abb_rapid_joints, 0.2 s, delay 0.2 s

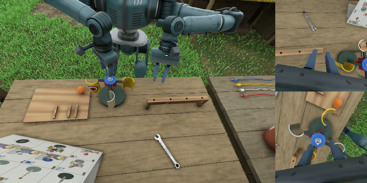R joints 121 17 -111 93 -62 78 112, 448 -35 1015, 3 1 -100, -69 -72 -2, 47. L joints 112 55 -97 121 -100 79 62, 477 197 1036, 50 -4 -87, -9 -100 0, 26. Torso joints 349. Base. Camera 833 96 1462, -55 3 -84, -9 99 10
T_ROB_R: MoveAbsJ [120.7,17.4,-111.1,93.3,-62.3,77.8,111.6], vmax, fine, tool0;
T_ROB_R: g_MoveTo 46.6;
T_ROB_L: MoveAbsJ [111.5,54.8,-96.6,120.7,-100.2,78.6,62.3], vmax, fine, tool0;
T_ROB_L: g_MoveTo 25.7;
Set_torso [348.9];
Set_base [0.0,0.0,0.0];

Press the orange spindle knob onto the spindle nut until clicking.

T_ROB_R: MoveAbsJ [124.4,28.2,-111.7,109.3,-69.1,74.0,101.1], vmax, fine, tool0;
T_ROB_R: g_MoveTo 58.4;
